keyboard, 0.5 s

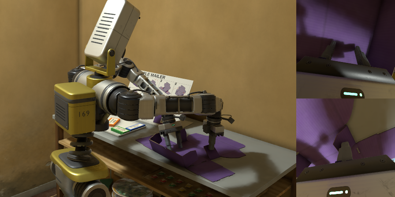R 330 716 1707, 0 100 0, 39 0 -92, 0. L 163 743 1752, 26 91 -33, -79 0 -62, 58. Base. Camera 768, 1 28 96, 100 -5 0

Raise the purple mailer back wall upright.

R> d22 r43 s16 k1 q8 j2 z28 L> d22 s45 i3 j2
